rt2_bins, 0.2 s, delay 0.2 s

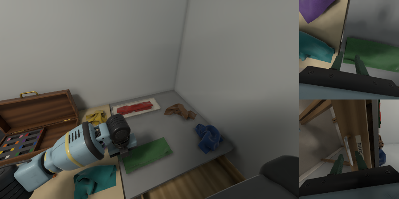R 82 -281 747, 88 6 -46, 46 2 89, 36. L 431 7 876, 0 1 -100, 9 -100 -1, 36. Base. Head -17 37. Camera 158 -25 1398, 76 -24 -60, -30 -96 0

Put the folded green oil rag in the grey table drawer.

0 128 128 130 128 128 128 172 128 128 127 128 128 128 173 128 128 128 128 128
